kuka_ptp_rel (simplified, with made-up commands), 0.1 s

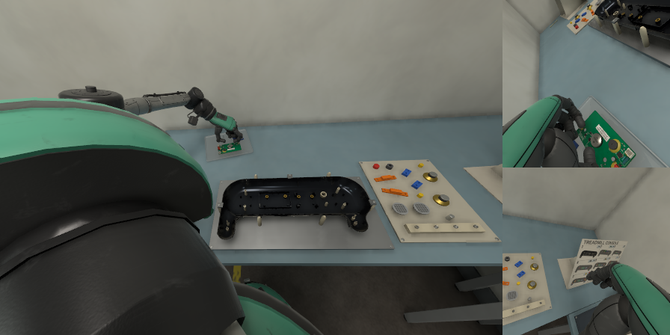R joints 100 46 -63 94 -111 94 -138, 563 -200 393, 0 0 -100, 100 0 0, 96, tips 15 -12 123, 21 106 124, 4 106 125, -13 107 122, -28 104 102. L joints 33 82 -49 62 134 -61 -88, 412 573 29, 0 0 -100, -69 72 0, 18, tips 16 -23 106, 17 -70 108, 6 -44 74, -10 -40 66, -22 -39 59. Torso joints 274. Base. Head 47 44. Camera 96 60 521, 42 52 -74, 72 -69 -7

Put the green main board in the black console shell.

L: PTP_REL {A1 -0.43, A2 -0.56, A3 -0.06, A4 -0.48, A5 0.14, A6 0.48, A7 -0.64}
L: GRIP(18.0)
